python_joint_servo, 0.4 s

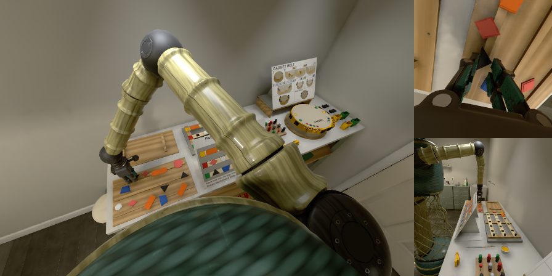R joints 108 -8 39 95 -67 -37 -5, 635 170 47, 0 0 -100, -100 3 0, 26. Torso joints 824. Base. Head -27 50. Camera 120 -35 818, 58 -29 -76, -45 -89 0
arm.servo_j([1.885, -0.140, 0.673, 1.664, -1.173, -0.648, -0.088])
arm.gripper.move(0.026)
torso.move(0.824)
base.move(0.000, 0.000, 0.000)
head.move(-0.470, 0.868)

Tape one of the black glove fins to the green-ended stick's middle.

arm.servo_j([1.971, -0.011, 0.659, 1.783, -1.173, -0.642, -0.139])
arm.gripper.move(0.025)
